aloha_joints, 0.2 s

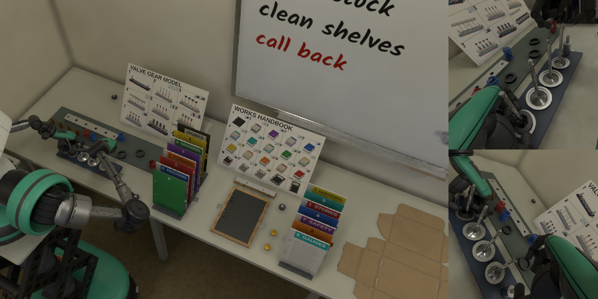R joints 41 40 -63 113 30 -62 35, 442 -39 102, 0 1 -100, 85 52 1, 27, tips 16 18 107, 16 76 108, 7 44 74, -10 40 66, -22 39 60. L joints 19 47 -39 96 71 -49 -7, 425 155 20, -25 -26 -93, -83 56 7, 23, tips 16 -21 106, 16 -75 108, 6 -44 70, -9 -39 62, -21 -39 55. Torso joints 298. Base. Camera -273 -937 1576, 54 25 -80, 46 -89 3
[0.339, 0.819, -0.683, 1.677, 1.237, -0.854, -0.116, 0.24, 0.016, -0.021, 0.106, 0.016, -0.075, 0.108, 0.006, -0.044, 0.070, -0.009, -0.039, 0.062, -0.021, -0.039, 0.055, 0.712, 0.694, -1.101, 1.973, 0.521, -1.081, 0.613, 0.28, 0.016, 0.018, 0.107, 0.016, 0.076, 0.108, 0.007, 0.044, 0.074, -0.010, 0.040, 0.066, -0.022, 0.039, 0.060, 0.298, 0.000, 0.000, 0.000]

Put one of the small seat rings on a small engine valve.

[0.338, 0.820, -0.682, 1.678, 1.238, -0.853, -0.116, 0.26, 0.016, -0.020, 0.106, 0.016, -0.075, 0.108, 0.006, -0.044, 0.070, -0.010, -0.040, 0.063, -0.021, -0.039, 0.055, 0.712, 0.694, -1.101, 1.973, 0.521, -1.081, 0.613, 0.29, 0.016, 0.018, 0.107, 0.016, 0.076, 0.108, 0.007, 0.044, 0.074, -0.010, 0.040, 0.066, -0.021, 0.039, 0.060, 0.298, 0.000, 0.000, 0.000]
